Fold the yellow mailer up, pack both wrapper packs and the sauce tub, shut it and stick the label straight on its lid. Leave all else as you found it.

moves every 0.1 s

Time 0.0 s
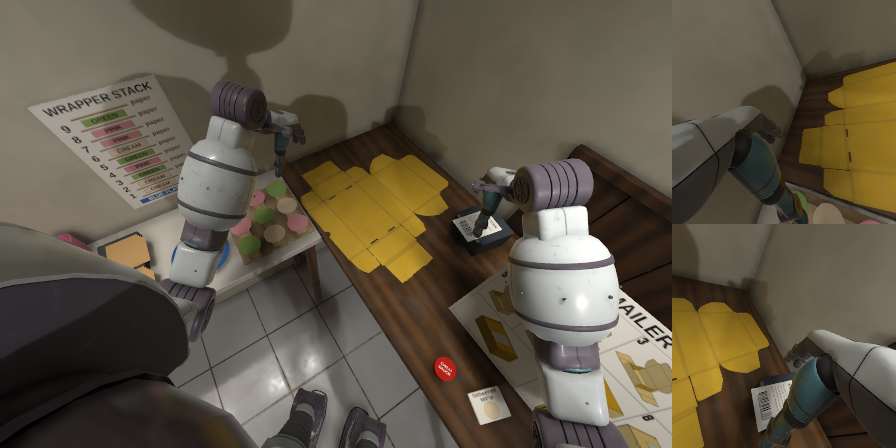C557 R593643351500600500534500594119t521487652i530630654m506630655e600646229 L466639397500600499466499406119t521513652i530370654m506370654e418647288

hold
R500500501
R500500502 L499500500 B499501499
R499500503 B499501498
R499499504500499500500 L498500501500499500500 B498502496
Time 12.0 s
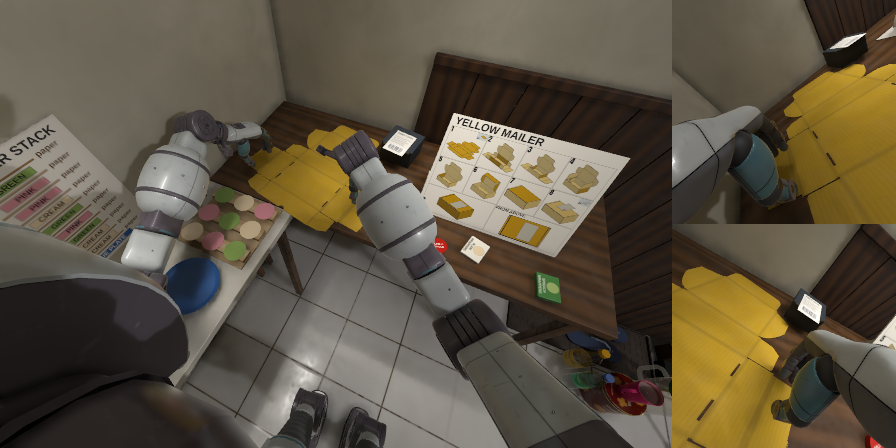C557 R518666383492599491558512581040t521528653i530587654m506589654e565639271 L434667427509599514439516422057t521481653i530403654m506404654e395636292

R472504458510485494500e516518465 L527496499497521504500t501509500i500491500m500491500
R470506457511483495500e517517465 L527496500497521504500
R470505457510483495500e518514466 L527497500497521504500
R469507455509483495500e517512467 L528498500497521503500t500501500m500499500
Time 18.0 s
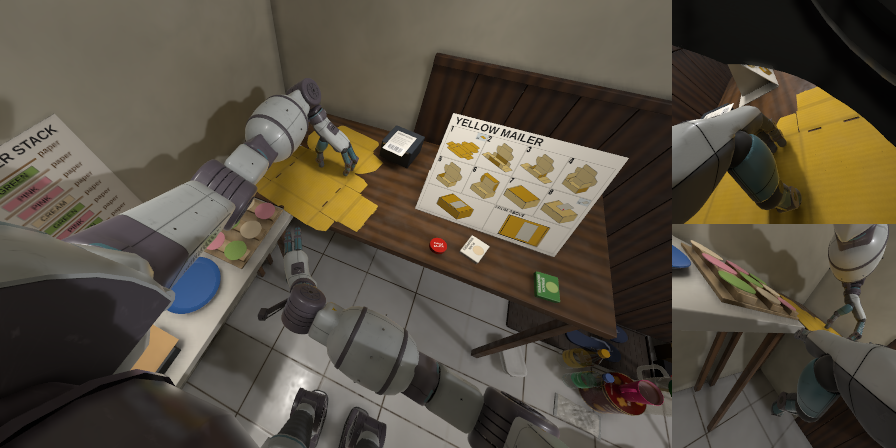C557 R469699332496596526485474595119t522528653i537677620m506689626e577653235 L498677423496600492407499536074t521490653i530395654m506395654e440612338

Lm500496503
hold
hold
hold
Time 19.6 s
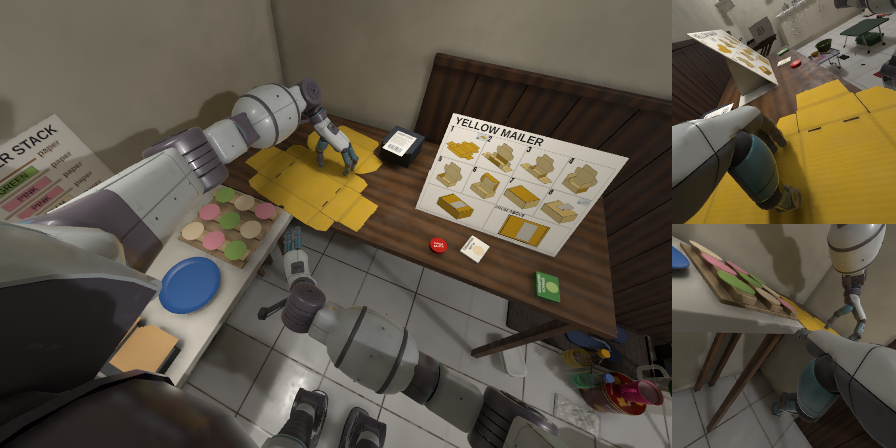C557 R469698332496596526485474595119t522528653i537677620m506689626e577653235 L498677423495600492407498536075t521490653i530395654m505395654e428597346

hold
Lm500494502
hold
hold
R510502513 L500507500496500503500
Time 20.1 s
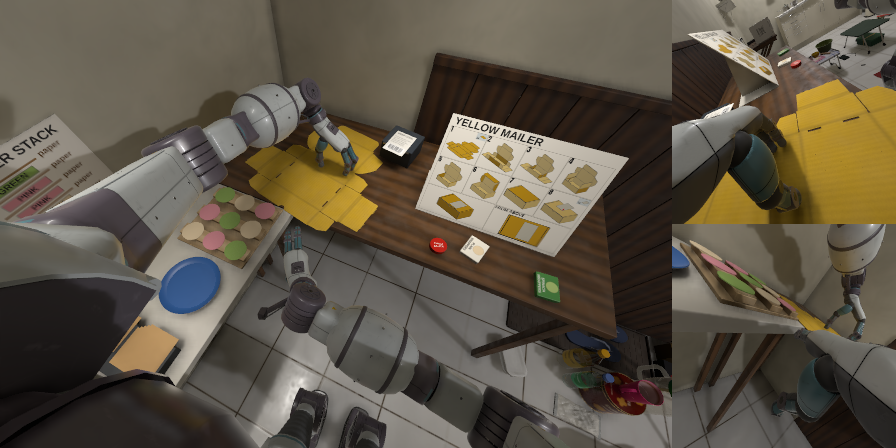C557 R469698332496596526485474595119t522528653i537677620m506689626e577653235 L498677423496600492407499536075t521490653i530395654m506394654e428597347

R517501523 L501507500493500505500
R517495522e510494513
R509486512e507495511
R506478507m499501499e506496510 Lm500493502
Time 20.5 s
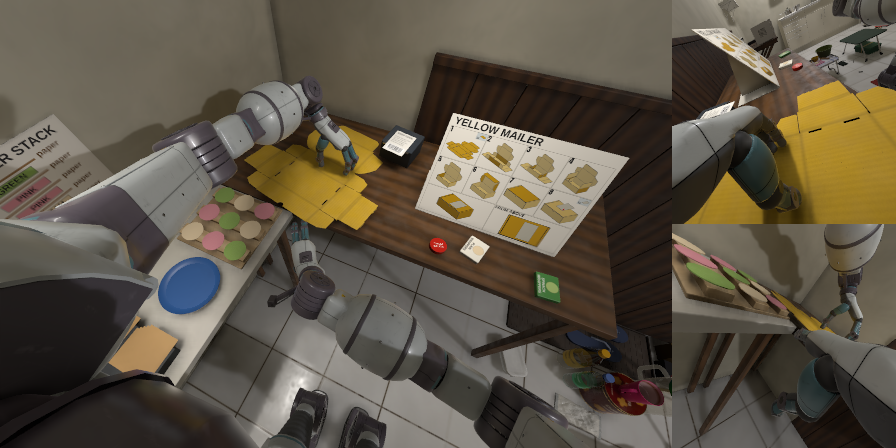C557 R474695339496597526485474595119t522528653i537677620m507689626e580651239 L498677423494599486407499536074t521490653i530395654m506395654e432595348

R505471509m498502499e506495511
R507461511m498502498e506493514
R508450512m498501499e506491518 Lm501493502
R511445515e507489522
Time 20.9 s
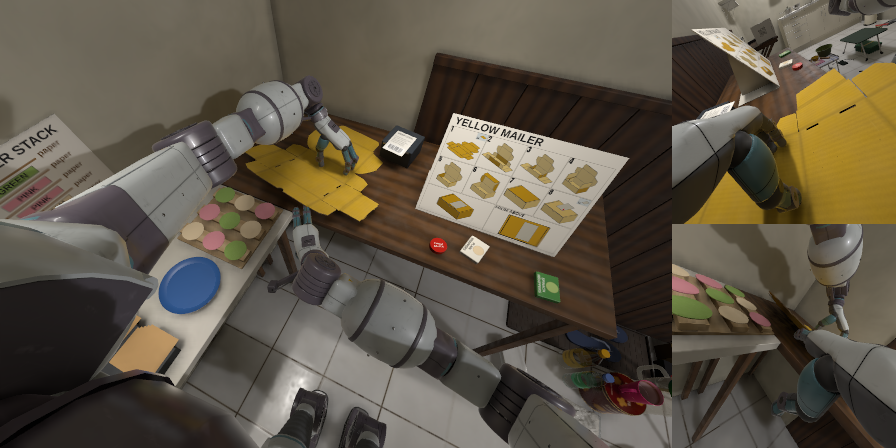C557 R477678343496596526485474595119t522528653i537677620m505690626e584648244 L498676423493599487407498535075t522490653i530395654m506394654e433595348

R513446519e508487525
R517449525m501501497e510485527
R521453530m502503494e511483528 Lt499500500
R525459535m503504493e513482528
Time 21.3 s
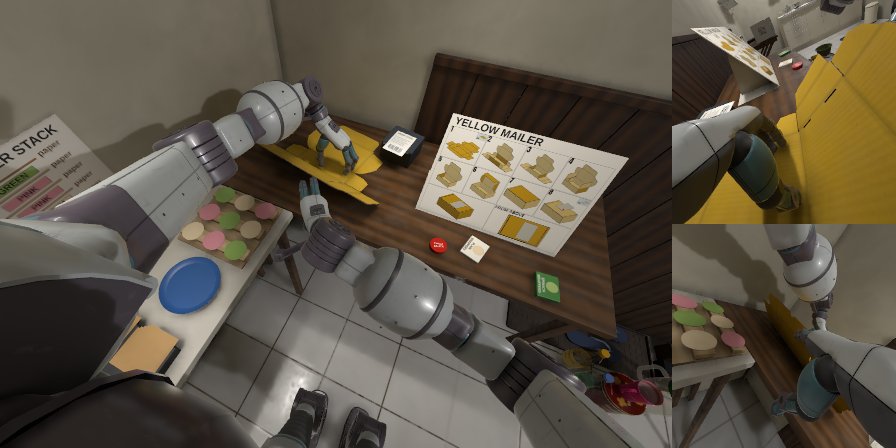C557 R485659352496597526485474595119t522528653i537677620m507689625e588643254 L498676423493599487407498535075t522490653i530395654m506394654e433595348

R526465535m502506493e513481525
R518478524m500501500e509487516
R508491511m497495508
Rm494494508
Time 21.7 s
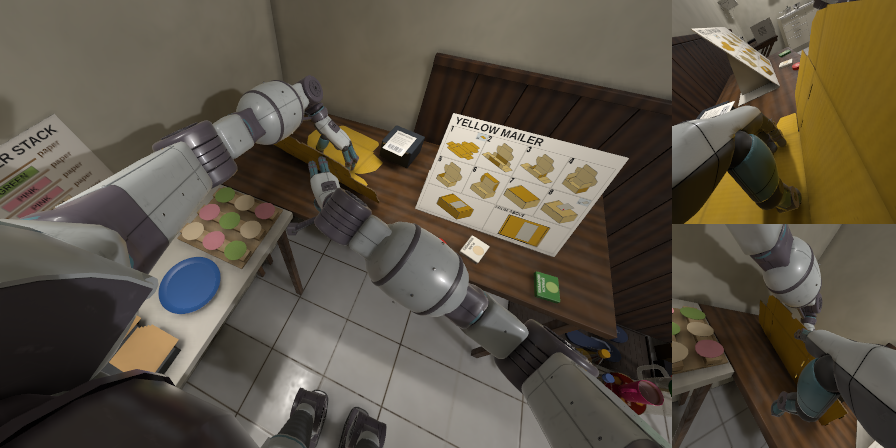C557 R491651360496597526484474595119t522528653i537677620m508689627e592637261 L498676423493599487406498535075t522490653i530395654m506394654e433595348

R500501501500501500500m492494508
Rm492498503
Rm494502497
Rm498506492
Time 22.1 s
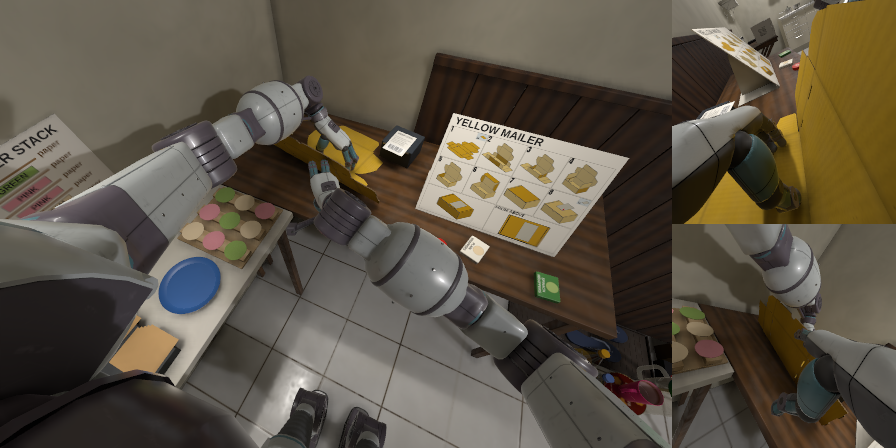C557 R491651360496597526485474595119t522528653i537677620m502685631e592637261 L498676423493599487406498535075t521490653i530395654m506394654e433595348

R501501501m503506492
Rm508506492
Rm511507490
R494508494m510506491
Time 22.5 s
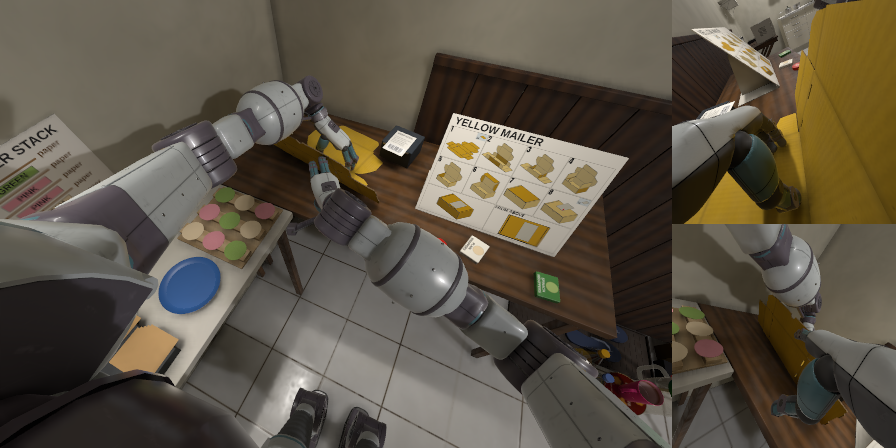C557 R491651360496597526485474595119t522527653i537677620m512692622e592637261 L498676423493599487406498535075t521490653i530395654m506394654e433595348

R484520480m504504495 Lt499500500
R476533469m495498504 Lm500493502
R475540468m486495508e487518475
R479545472m484494508e489516476
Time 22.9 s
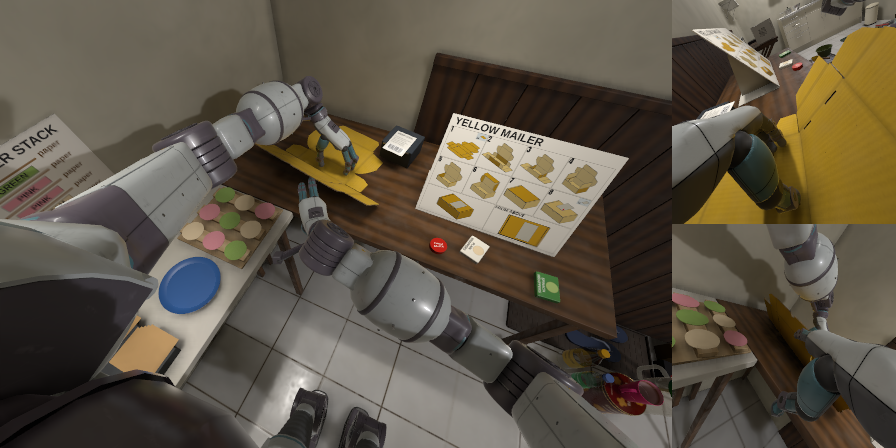C557 R482664349496597526485474595119t522527653i537677620m505690625e587643254 L498676423494599487406499535075t521490653i530395654m506394654e433595348

R483549477m485492508e490514475 Lt501500500
R486553482m491493507e490513475 L498499498501502501500
R489554487m502499501e492511478 L495481497506503500500
R492547489m509504496e494508482 L484470493508506498500
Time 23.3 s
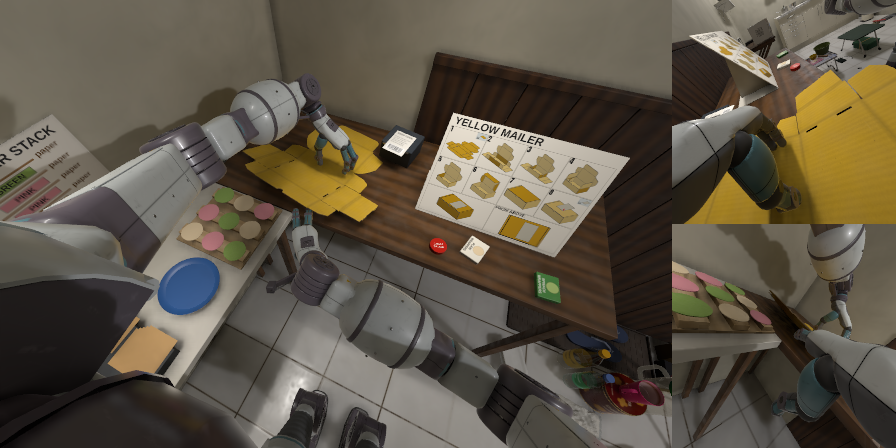C557 R476685341496597525485474596119t522528653i537677620m497685631e582648243 L497672422494600492407497538078t521490653i530395654m506388656e427595346

R493532490m510505495 L468471485508510496500m500504499
R494523491m506504496 L457486476505512495500m500506498e446496483
R496526494m503502498 L456497472503512496500e450499481
R499523497 L465506476501508497500m500503499e462502483
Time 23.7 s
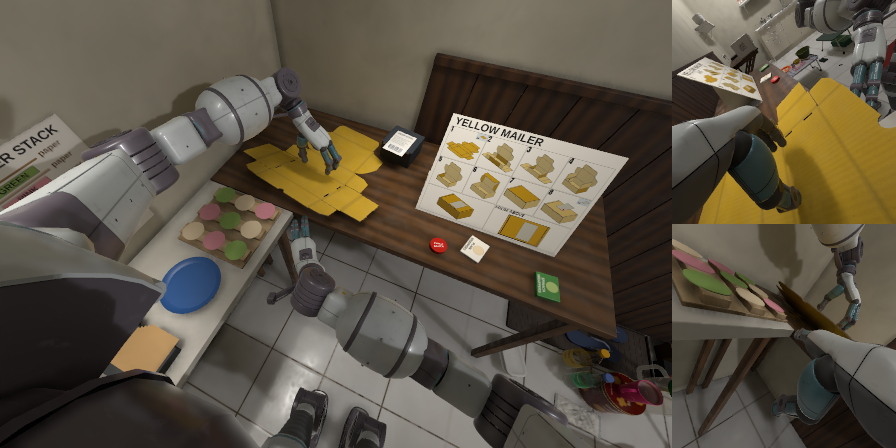C557 R475695339496597526485474595119t522527653i537677620m506690626e581651240 L482666415499600501414499551075t522490653i530395654m506393654e406594341

R500514499 L478519481499504499500e478507487
Rm501498502 L489527487
R501503500m501494507 L496526493
R501502500m502491509 L498520499
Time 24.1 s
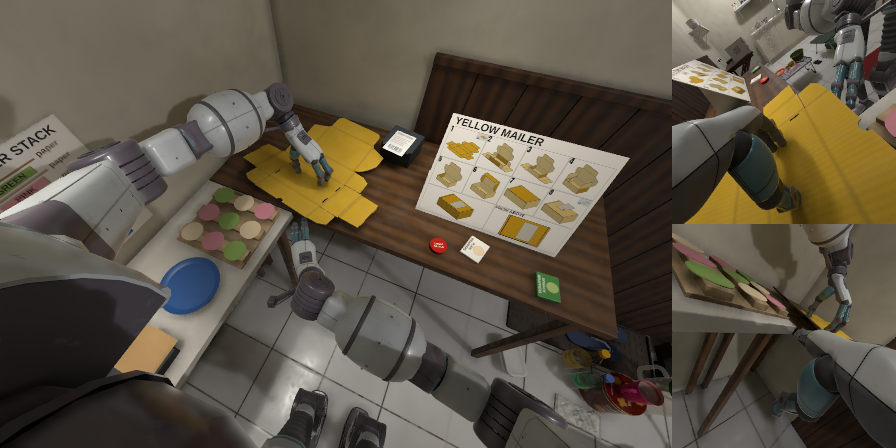C557 R474697339496596527485473595119t522527653i537677620m507692622e580651238 L477674410500600500415500553075t522490653i530395654m506394654e399597337

Rm502489512 L499519499
Rm501487514 L500515499
hold
Rm500486514
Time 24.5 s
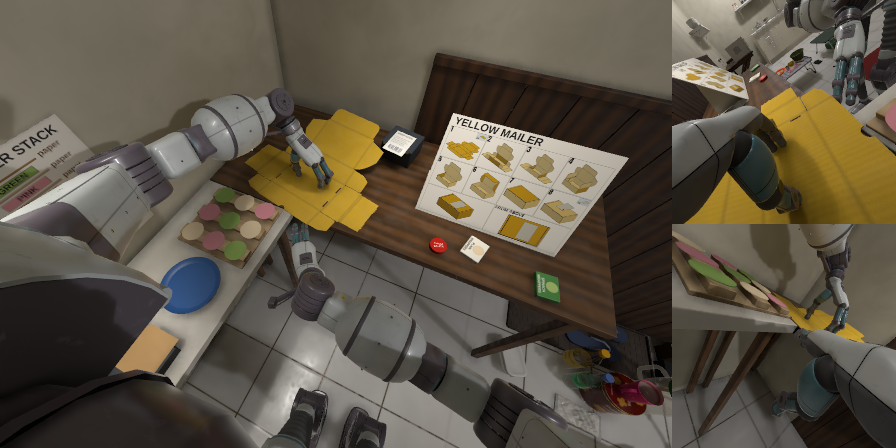C557 R474698338496596526485473595119t522528653i537677620m508680636e580651238 L478677410500600500415500553075t522491653i530395654m506394654e401598337

Rm498500500
Rm499508492 Lt499499500
R500498501m499512488 L499508500i500499501m500500501
R502489503m499514484 L499509500i500498501
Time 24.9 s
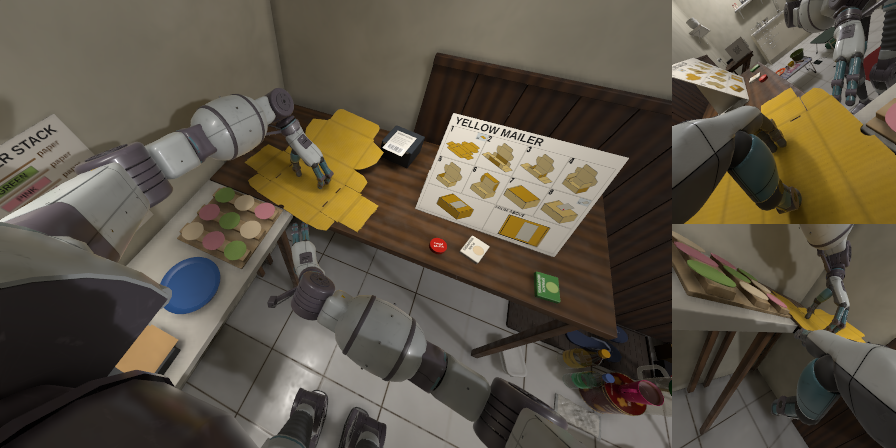C557 R474697338496597526485474595119t522528653i537677620m507686630e580651239 L478677410500600500415500553075t522490653i530395655m506394654e401598337

R505479505500499500500m498514483 L499510500
R506474508m498513483 L499511500t499499500
R506474510m498510485e507493512
R507476512m498505492e507493512 Lt499499500
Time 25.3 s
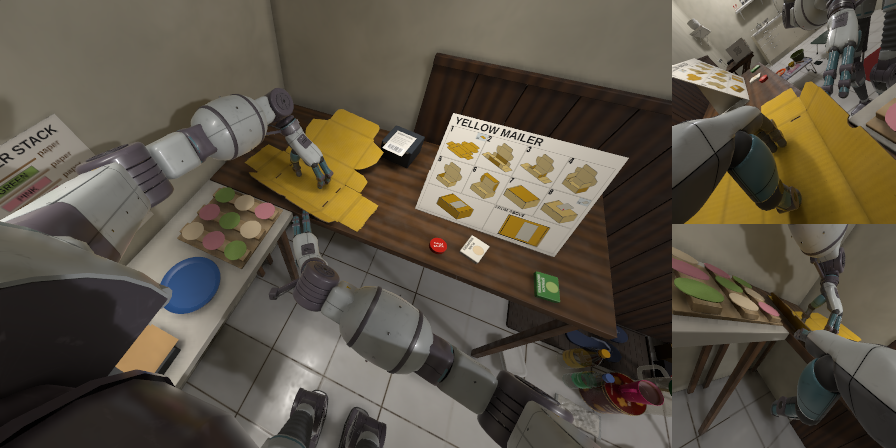C557 R477688341496597524484475596119t522527653i537677620m506694621e583650242 L478677410500600499415501553075t522490653i530395655m506394655e402598337

R510476516m498505492e508493512
R514481520m498505492e509493511 L499511499i500498499
R517485524e510492511
R519492526m496505492e511492511
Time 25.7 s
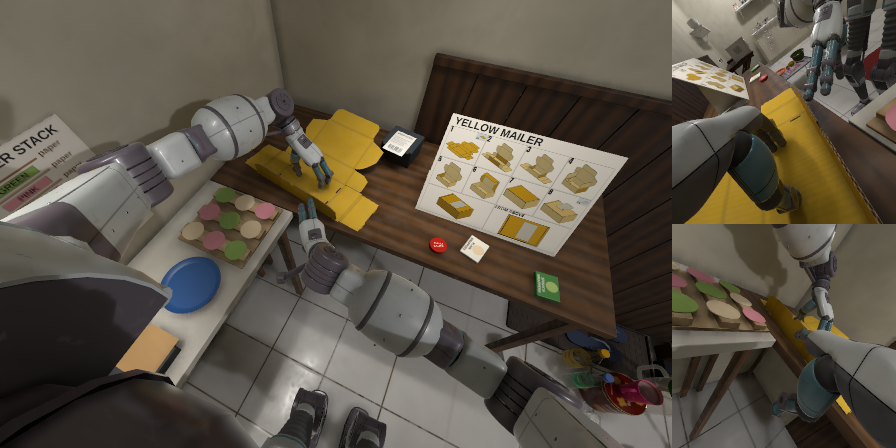C557 R482682348496597525483475595119t522527653i537677620m508692623e587646247 L478677410500600500415500553076t521490653i530394654m506394654e402598337

R520497526m494506492e510493510 Lt499498501i501498500
R519504526m493505492e509494507
R518509524m492505492e506495505
R512509516m493500499e503497503
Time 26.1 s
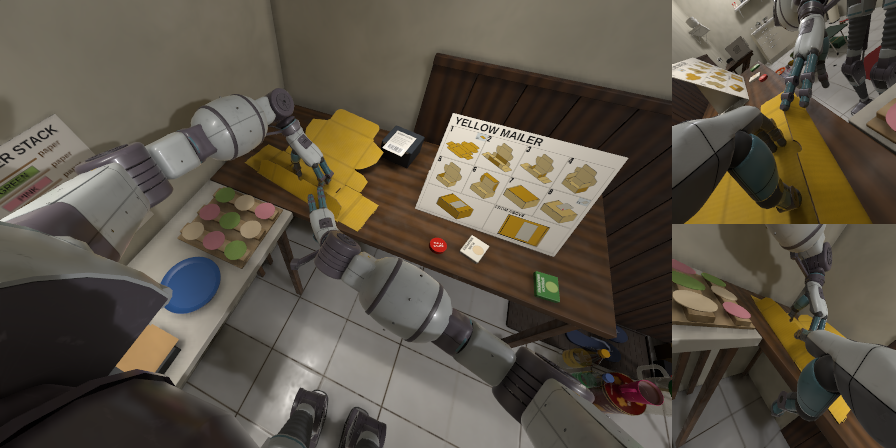C557 R488683357496596526483474595119t522528653i537677620m503699613e590643251 L478677410500600500415500553076t522490654i530393654m506394654e401598337

Rm496494507 Lt499498500
R501504502m503489515 Lt500498500i500502501
Rm508486517 Lt500494499i500505500m500502500
Rm512486516 Lt500490499i500508500m500504500
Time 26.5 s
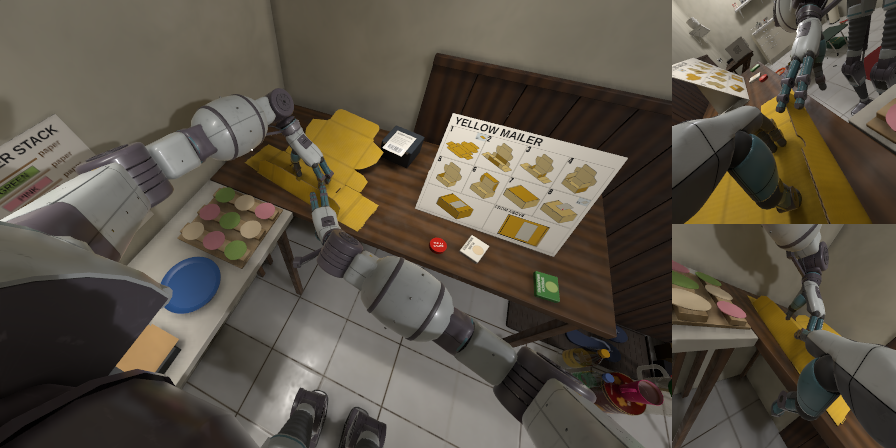C557 R489682358495596528484472595119t522528653i537677620m504695619e591643251 L478677410500600500415500553076t521491653i530394654m506395654e401598337

Rm514485516
Rm512488513 Lt500491500i500506500m500502500
Rm507491511 Lt500494500i500504500m500501500
Rm500494508 Lt500496500i500502500
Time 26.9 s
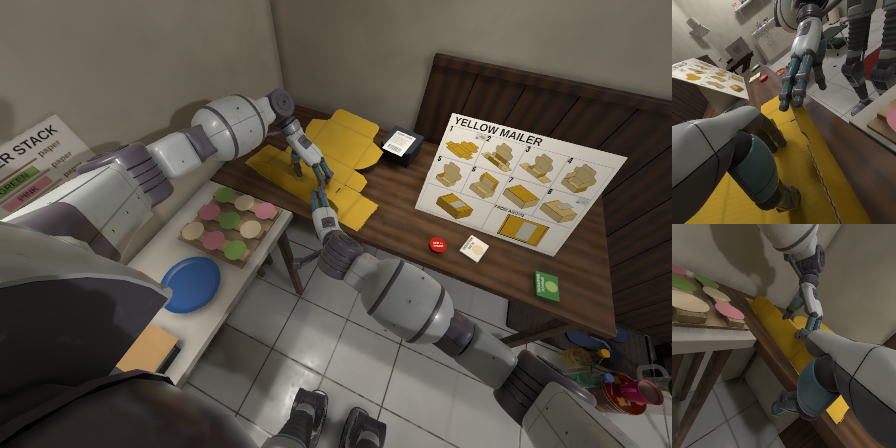C557 R489682358495595529486470594119t522528653i538677620m513694620e590644250 L478677410500600500415500553073t521489653i530395654m506396654e401598338

Rm493495508 Lt500497500m500499500
Rm487494509 Lt500498500i500501500
Rm485490512 Lt500499500
Rm488485517
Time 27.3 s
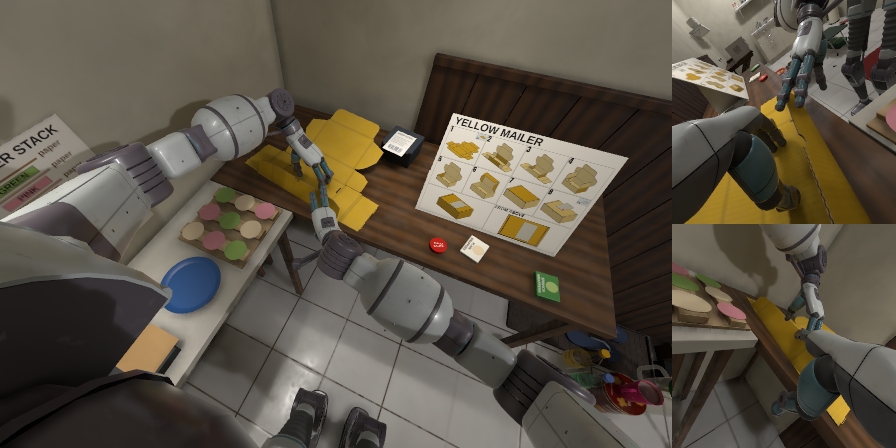C557 R489682358495596529484471594119t522528653i538677620m499695619e590644250 L478677410500600500415500553073t521488653i530394654m505395654e402598337

Rm494485517 Lt500500501
Rm506486516 Li500501501
Rm516487515 Lt500501501
Rm515487514
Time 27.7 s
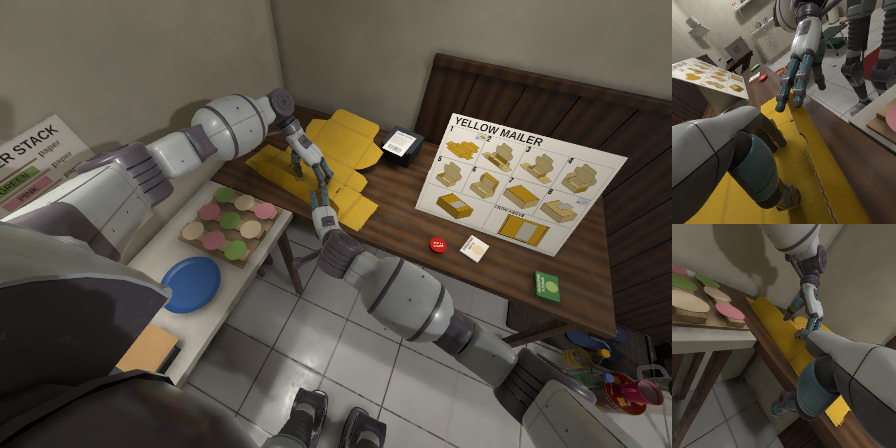C557 R489681359495595529485470594119t522528653i538677620m503691624e590643251 L478677410500600500415500553072t521488654i530395655m506395654e401598338

Rm515486514
Rm515485514
Ri498500499m510486514
R492502491t502500501i498500499m504494506 L498505500
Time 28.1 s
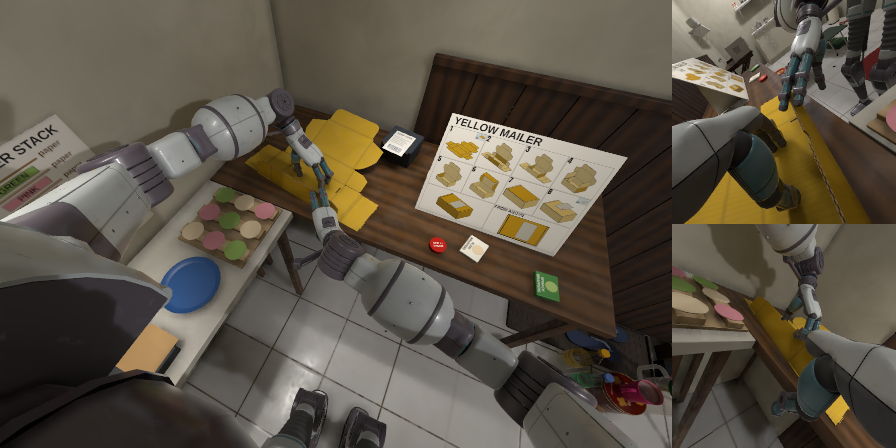C557 R489681358494595531486469594119t522528653i541676620m509690625e590644250 L478677410500600500415500553073t521488654i530395655m506395654e401598338

R481489477t500499500i498501499m497501499 L498496500
R475476466494501500500e487505499 L495490499503500498500
R478466464494505502500m498501499e485506497 L491486497508499494500
R485463465494509506500t499506501i496484516m499482516e484507492 L488490494512499491500t501501500i500499500m500499501
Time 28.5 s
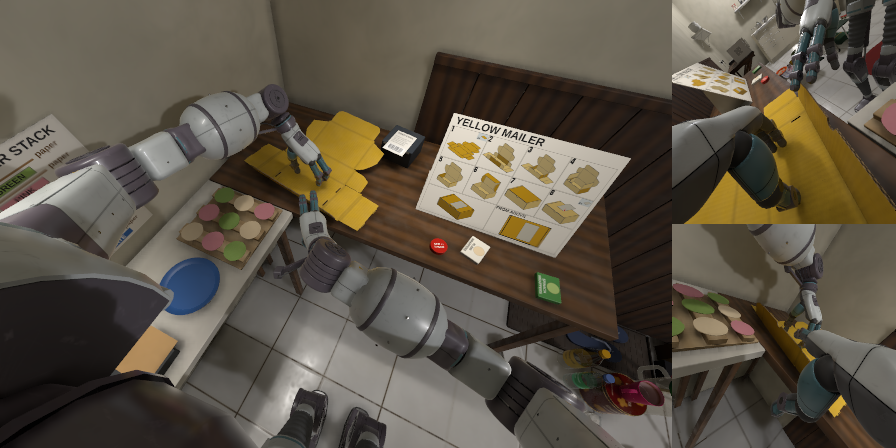C557 R481670344493596526490474596119t522527653i539677620m507689626e587646246 L476673409504600507415500552073t521489654i530395655m506395654e395597334

R493468468493512509500t502510501i494470525m499470522 L487498491514500489500
R501473481494514511500t498509501i494463527m499457524 L488501494515500487500
R506478494494515511500t499504500i495466519m499462514 L488502496515500487500
R510482505494516511500t496500499i497474511m500476508 L487505496515500487500e468502471
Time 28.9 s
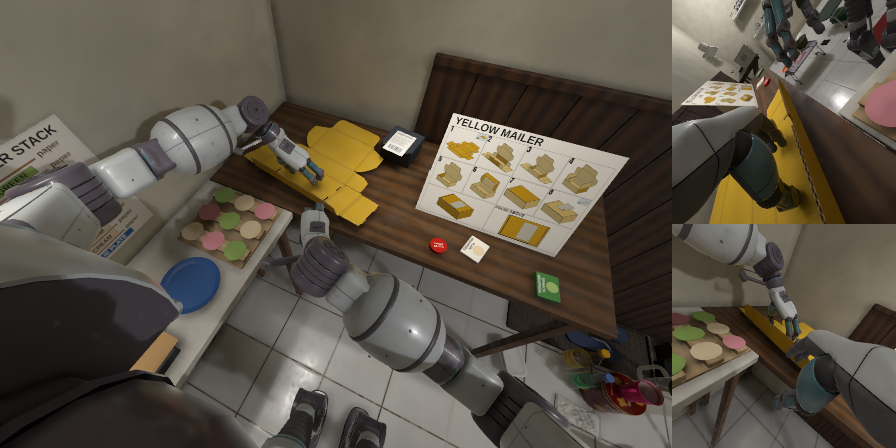C557 R481659338482596521512481597080t521537654i531635651m506641653e581650241 L472672408520594527415503553075t522489654i530394655m506394655e381598323

R514484513495517511500t501495499i498482505m500483502 L487504496516500487500
R517485518495517511500t502492499i499489502m500489501 L487504496516500487500
R520487522495516510500t502490500i500494501m500491500e487503504 L488505495516500487500
R523488525496516510500t500489500i500496501m500494500e489501506 L490507497513500489500
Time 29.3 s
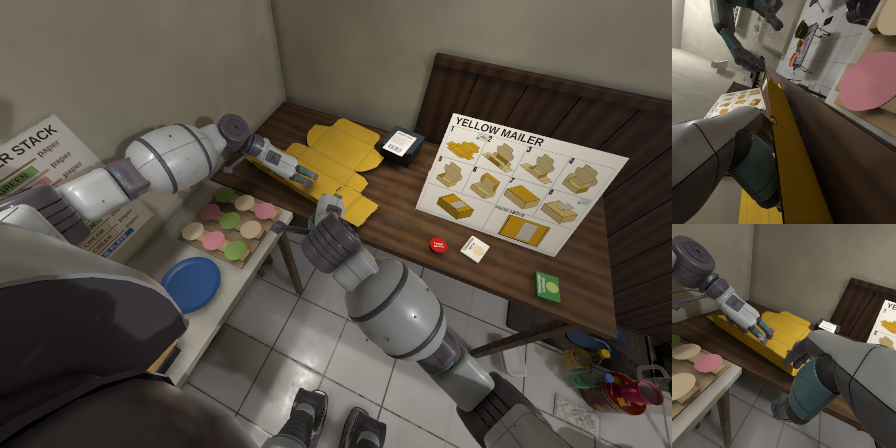C557 R488653346472594519536492593074t522528654i530620655m506626655e575652241 L468672408536581546416506554075t522489654i530394655m506394655e370600312

R524489528497517510500t500490500i500496500m500496500e489501506 L493512498509500493500
R525492529497517511500i500496500m500497500e487501505 L497515500
R526494530497517511500i500497500m500497500e487501505 L499519499501500499500
R527496529498516511500t500499500i500498500m500497500e490501504 L500514500
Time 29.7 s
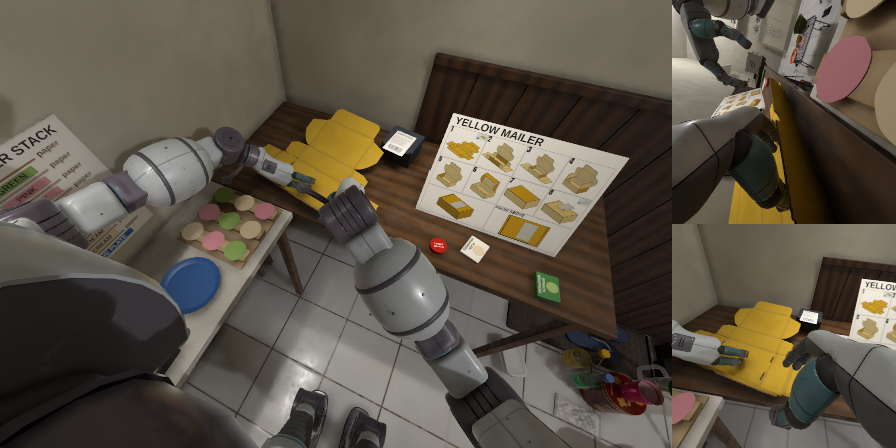C557 R498649358462590523557503582078t522520653i530615655m506622655e570652243 L466677408539577551416507554075t520489654i530394655m506394655e368603307

R526497528500516511500i500497500m500497500e503496509
R526502524501516511500i500497500m500497500e520493510 Lt502501500
R528504522502516512500i500497500m500497500e527492506
R530507518503515513500i500497500m500497500e527494497 Lt504501500
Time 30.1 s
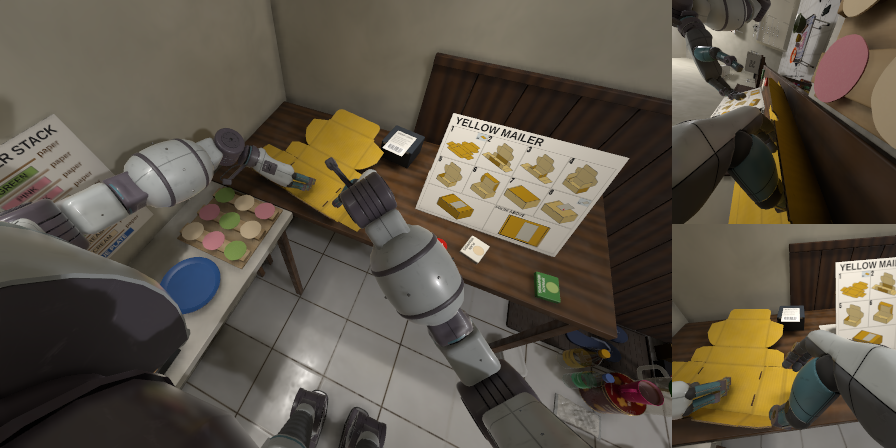C557 R508649368454582533572513568074t522520653i530612655m506618655e575650246 L466677408539576551416507554075t519489653i529394655m506394655e368604307

R529509514504514514500i500497500m500497500e525496490 Lt505501500
R530511512505513514500i500497500m500497500e517501483
R529512512505513515500i500497500m500497500e506506477 Lt506501500i501500500
R528513513505513514500i500497500m500497500e497509477 Li502500499
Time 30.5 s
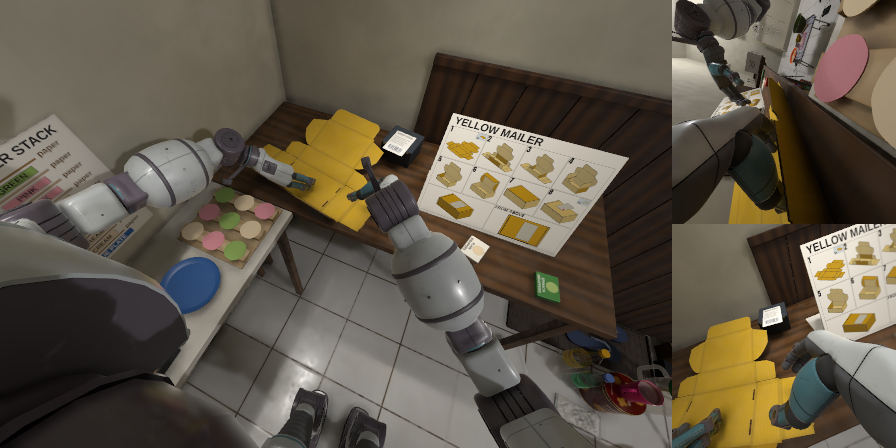C557 R520652374445569547579525556071t522520653i530608655m506615655e582650241 L466677408539576551416507554075t519490653i529394655m506394655e368604307

R527513516506514514500i500497500m500497500e492508480 Lt507501500
R525515521506515513500i500497500m500497500e488507487 L500506499
R522514527506515512500i500497500m500497500e495502499 Lt507501500
R517513534505516511500m500497500e497498512 Lt507501500
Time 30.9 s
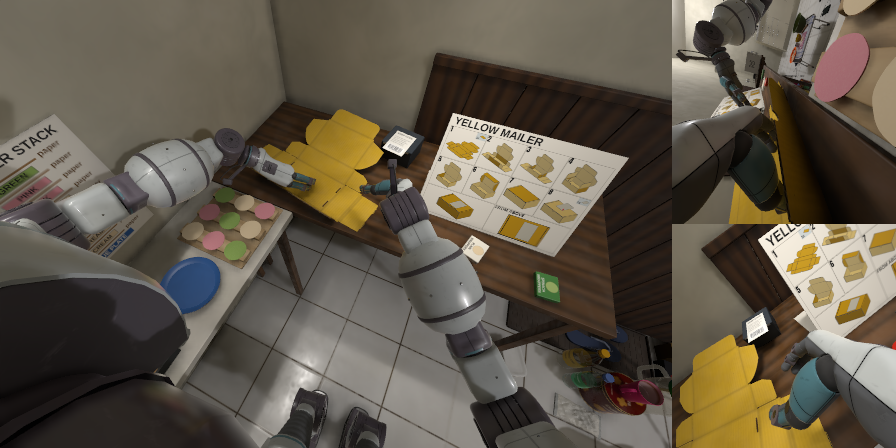C557 R530657384445555562583536542067t522520653i530604655m506611655e579652236 L466677408539576551416507554076t519490653i530394654m506394655e369604307

R512514541505516511500i500497500m500497500e502492525 Lt508501501
R506514548506517510500i500497500m500497500e499489534
R504515552506517509500i500497500m500497500e484491537 Lt509500501i501501501
R500511541504513507500i500497500m500497500e476496527
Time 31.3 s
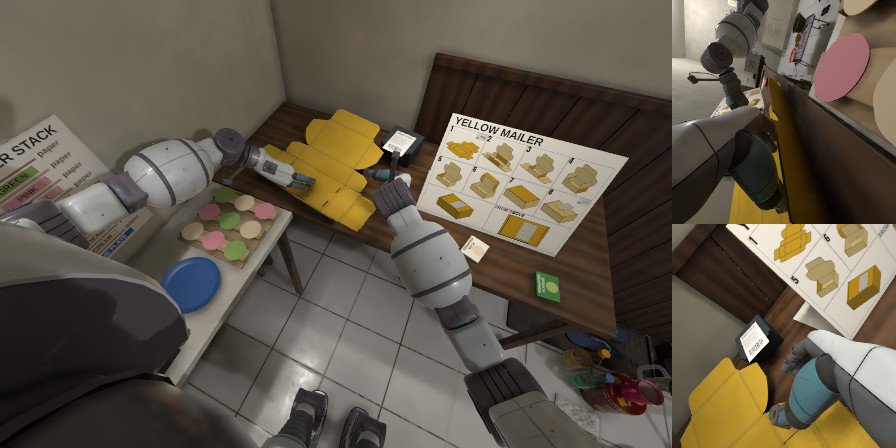C557 R533662403453543577585546526064t522520653i530601655m506608655e578649248 L466677408539576551416506554075t520490653i530394654m506394655e368604307

R498506521502507503500i500497500m500497500
Ri500497500m500497500 Lt509500501
Ri500497500m500497500 L501506499499500500500t510501500
Ri500497500m500497500
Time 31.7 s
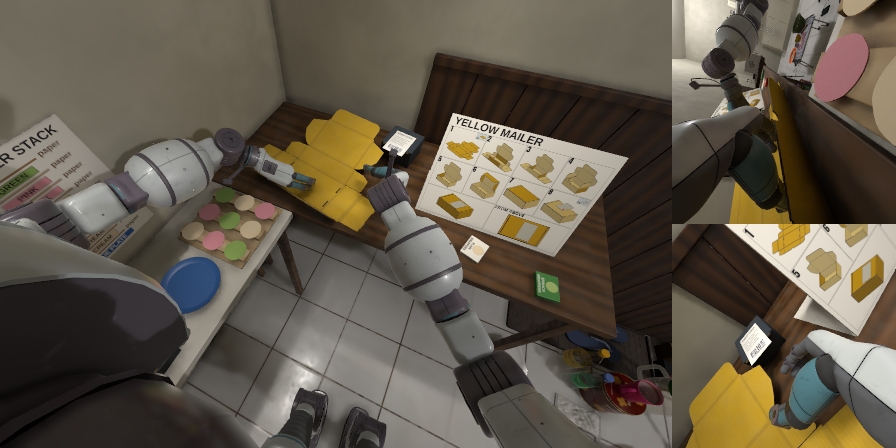C557 R533663406455541579585547523060t522520653i530597655m506604655e573649251 L466677408539576551416506555075t520490653i530395655m506394655e369604308

Rm500497500 Li500501500
Rm500497500
R499502504 L500507499t510500501
R498511513501501500500m500497500 L500510499
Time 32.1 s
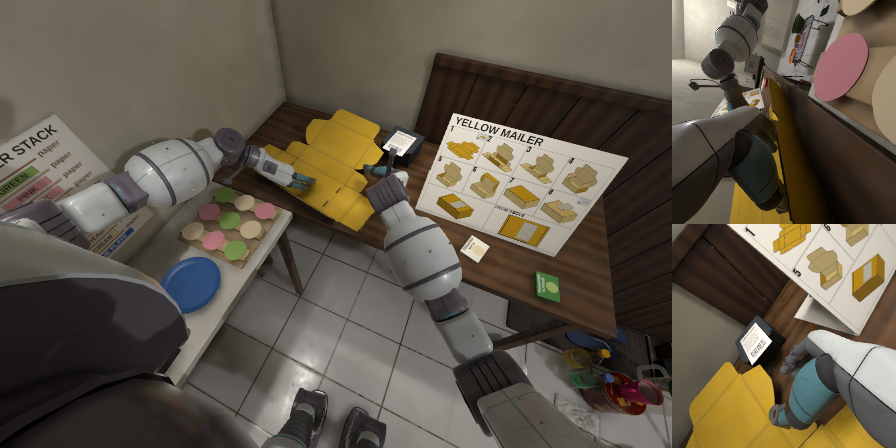C557 R533663407456541580585547523058t522520653i530596655m506601655e573649252 L467677408539576552417506555075t521490653i530395655m506394655e369604308

R495519523 L500512499
R492521527501501501500m500497500
R491516528m500497500e486493522 Li501500500
R488509527m500497500e486491524 Lt512500500
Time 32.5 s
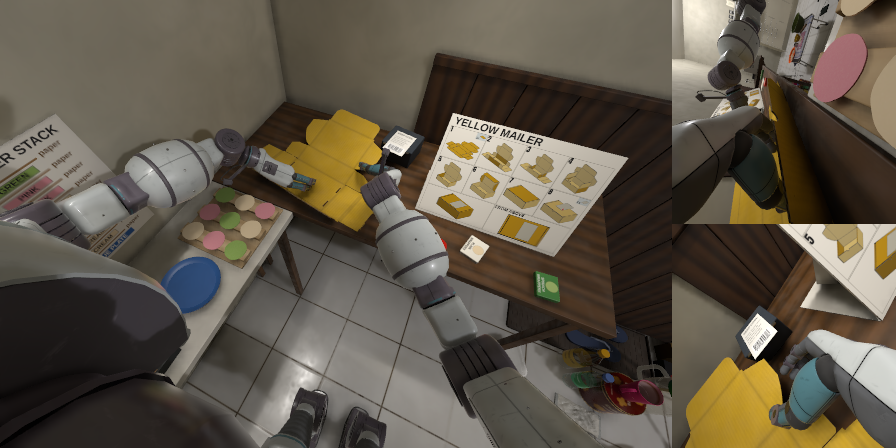C557 R530670417456540581585547523056t522520653i530596655m506597655e567647258 L467677408539576552416506555075t520490653i529394654m506394655e369604308

R485501526500500499500e487490525 Lt512500500
R484488523500497499500
R485477517500492498500 Li502500501
R486469506500486498500 Lt513500501
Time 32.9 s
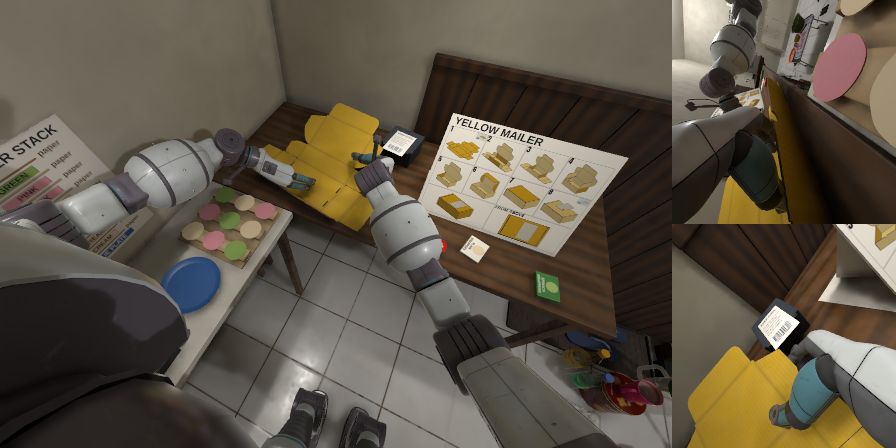C557 R523664424451540578584545529055t522520653i530596655m506596655e565643267 L467677408539576552416506555075t520490653i529394655m506394655e369604307

R486470495500482497500e532491503
R484475486501480498500e539492498 Lt513500501
R483480483502479498500 Lt514500500i502500500
R482487482502478498500
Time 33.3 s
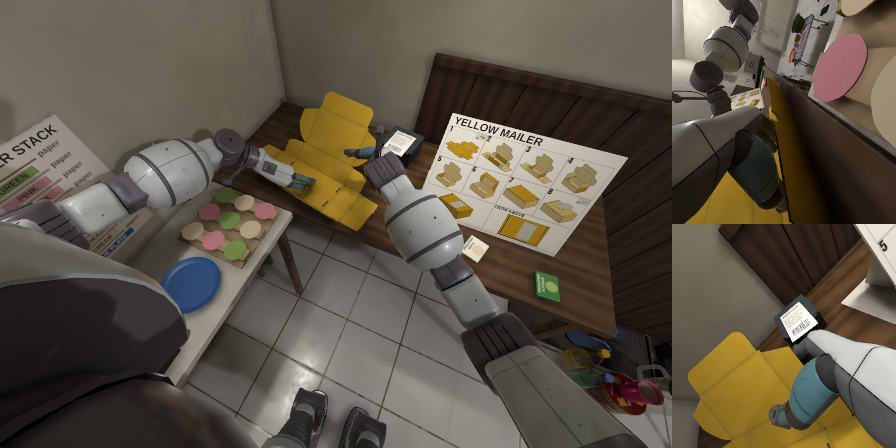C557 R516654418434541563575542551056t522520653i530597655m506596655e577640267 L466677408539576552416506555075t520490653i529395655m506394655e368604308

R481491484502478497500i500498500 Li503500500
R481495484504478495500
R480497482506479494500e533486500
R479500479508481493500 Lt514500500
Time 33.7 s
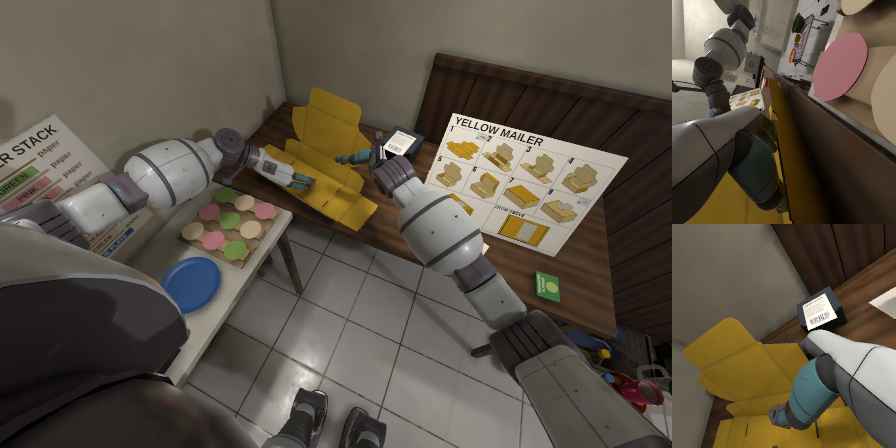C557 R508652409422543545560533573056t522520653i530596655m506597655e590636266 L466677408539576552416506555075t521490653i530394655m506394655e369604307

R478502477509483493500
R477506476512486492500 Lt514500501
R478510477515490491500i501498500m499497500
R480513478517494490500m499497499
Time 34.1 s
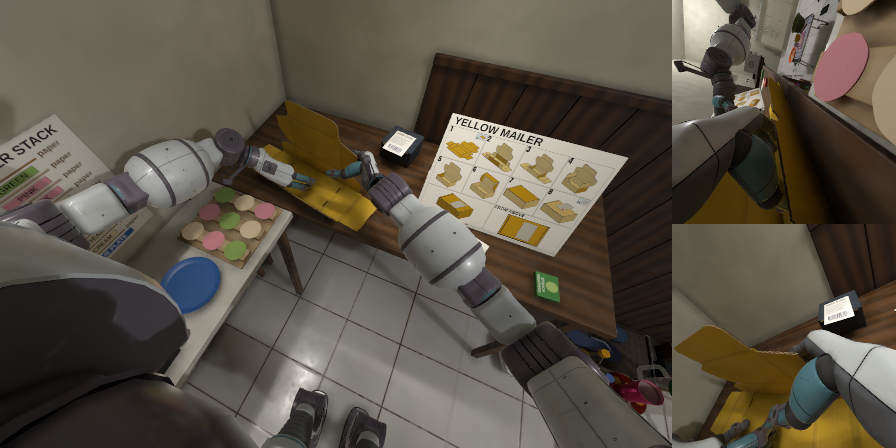C557 R500654399421545540550511586055t522520653i530595655m506598655e594636261 L466677409539576552416506554075t521490653i530394655m506394655e368604308

R482515480517496490500i500501500 Li501500500
R484517482517499491500m500497499
R486517485516500492500m500497500e469527464
R491513490511501495500e478518475
